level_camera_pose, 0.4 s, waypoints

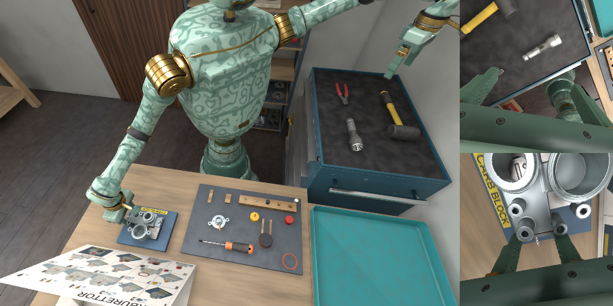R -380 806 308, 1 100 0, -17 0 -99, 48. L 533 390 630, 0 100 0, -80 0 -61, 110. Base. Camera 867, 0 80 60, 100 0 0
R405702327501600500483500401048 L633598408500600500420500439110 B500500500

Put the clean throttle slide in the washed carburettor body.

R406701327502600500483500401038 L634598408500600500420500439110
